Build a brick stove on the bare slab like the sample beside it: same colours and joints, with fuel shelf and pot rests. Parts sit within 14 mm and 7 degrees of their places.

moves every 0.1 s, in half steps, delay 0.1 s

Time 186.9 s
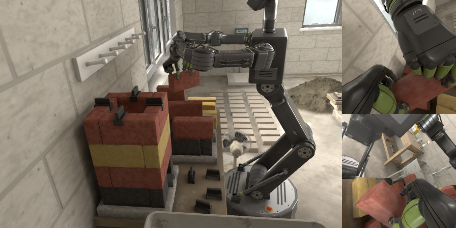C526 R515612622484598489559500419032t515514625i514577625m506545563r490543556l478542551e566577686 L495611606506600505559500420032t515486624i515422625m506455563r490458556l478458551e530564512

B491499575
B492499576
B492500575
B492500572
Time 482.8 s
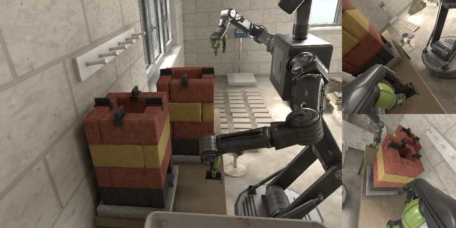C526 R563584625501600501431501428044t515506625i515587625m506544574r490540566l479539559e636573673 L530662457500600500484500401007t515464625i523442626m506441625r490458556l478459551e591593415

L500386500501474499500
L500388500500470500500
L500388503500470500500
L500388508501470501500
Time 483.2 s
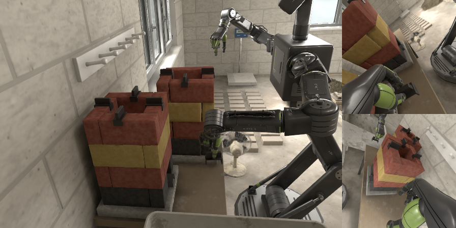C526 R563584625501600501431501428044t515506625i515587625m506544574r490540566l479539559e635573673 L530638457500600499503499400007t515464625i523442626m506441625r490458556l478459551e597584411

L499390518503470500500
L498390528501468499500
L497396538500468500500
L495400550500470500500
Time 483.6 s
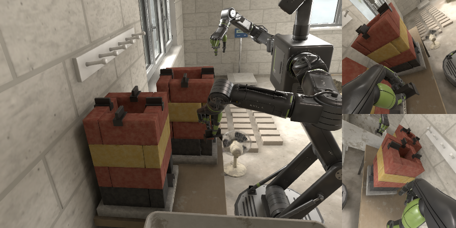C526 R563584625501600501431501428044t515506625i515587625m506544574r490540566l479539559e635573673 L529615460501600500526500403007t515464625i523442626m506441625r490458556l478459551e600578409

L494406560501470499500
L493410570501470499500e451496517
L493420578500470500500e441492525
L492428585500468500500e430488534
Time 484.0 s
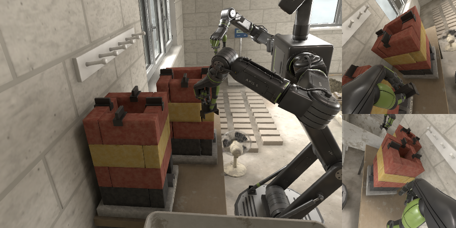C526 R563584625501600501431501428044t515506625i515587625m506544574r490540566l479539559e635573673 L528595473501600500547500412007t515464625i523442626m506441625r490458556l478459551e592578412

L492436591501468499500
L491442595501470499500
L491448598500470500500
L491452601501470501500
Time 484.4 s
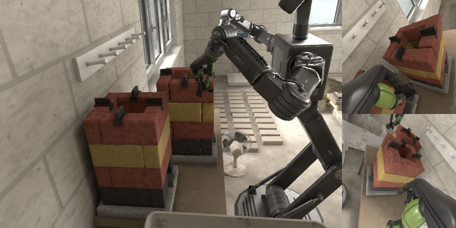C526 R563584625501600501431501428044t515506625i515587625m506544574r490540566l479539559e636573673 L525581492501600500567499425007t515464625i523442626m506441625r490458556l478459551e575574422

L492458602501470501500
L491464601501468499500
L490470602501468499500
L490476605500470500500e451454597
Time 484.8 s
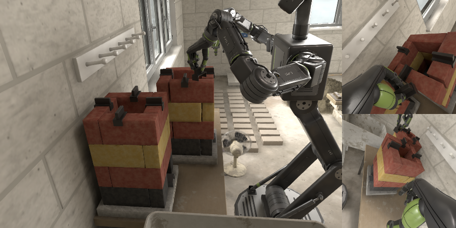C526 R563584625501600501431501428044t515506625i515587625m506544574r490540566l479539559e636573673 L522572514501600500582500443007t515464625i523442626m506441625r490458556l478459551e559566440

L490484608500470500500e461454598
L490490605501470501500
L491496604501470501500
L491502604500470500500
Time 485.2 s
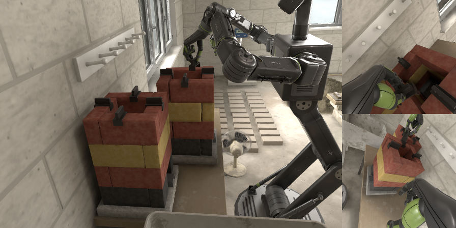C526 R563584626501600500431501428044t515506625i515587625m506544574r490540566l479539559e636573673 L519569538501600500593499464007t515464625i523442626m506441625r490458556l478459551e550557462

L490506605500474500500
L488508604501480501500e504468602
L489512599501488501500e512468596
L492514591500492503500e513486592
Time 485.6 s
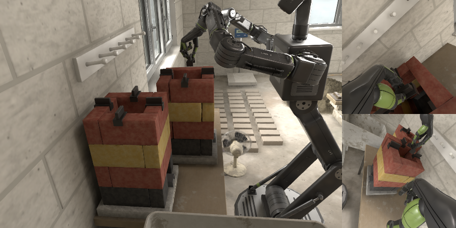C526 R563584626501600500431501428044t515506625i515587625m506544574r490540566l479539559e635573673 L516571562501600500598499482007t515464625i523442626m506441625r490458556l478459551e548551486

L495518567e510502569
L496520540
L498512514
hold
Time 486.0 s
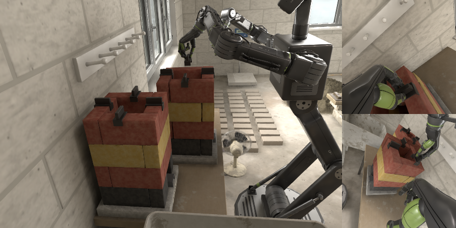C526 R563584626501600500431501428044t515506625i515587625m506544574r490540566l479539559e635573673 L514575578500600500599500486007t515464625i523442626m506441625r490458556l478459551e550550501

hold
L503496497
hold
L503500497
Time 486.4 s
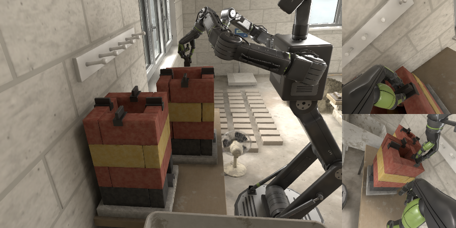C526 R563584625501600500431501428044t515506625i515587625m506544574r490540566l479539559e635573673 L514576579500600500599500486007t515464625i523442626m506441625r490458556l478459551e550550502

L503504494
L503504491501498501500
L504504490
L505506491500498500500
